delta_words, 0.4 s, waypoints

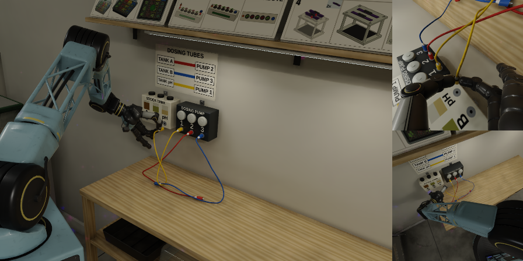R -140 588 1469, 86 49 11, -49 77 41, 6, tips 0 -17 160, 30 95 176, 0 12 161, -30 95 176. Base. Camera 1632, 2 37 93, 100 -5 0

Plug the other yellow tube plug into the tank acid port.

R left 1 up 12 away 21 tipaway 0 close 6t500517488i500500500m500474483r500500499 B500500500
